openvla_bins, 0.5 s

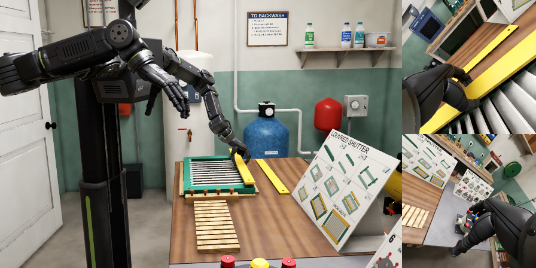R -81 -51 826, 2 98 21, 94 5 -32, 81, tips 13 -10 103, 18 89 104, 3 90 105, -11 90 102, -24 88 86. L 179 129 1586, 2 98 22, -100 3 -5, 36, tips 13 -15 104, 20 -63 106, 6 -63 105, -9 -35 47, -18 -36 42. Base. Camera 539, -2 -98 -21

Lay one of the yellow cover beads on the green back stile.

128 128 128 128 128 128 255 128 128 128 128 128 128 128 128 128 128 128 128 128 128 128 129 141 132 127 128 127 66 128 128 128 128 127 128 128 127 128 128 128 128 128 128 128 128 128 128
